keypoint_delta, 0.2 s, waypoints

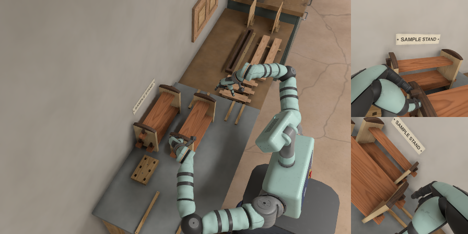R 226 1271 1123, 0 100 0, -91 0 42, 60, tips 12 -10 103, 13 89 104, 5 36 62. L -15 1322 869, 33 66 68, 91 -1 -42, 0, tips 13 -30 105, 14 -48 106, 5 -37 55. Base. Camera 2363, -2 80 60, 100 3 0

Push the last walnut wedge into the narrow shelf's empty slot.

R500500500496500502504500498t500501500i500500500m500500500 L501503501494500501502500497t501492498i501507498m500500500 B500500500
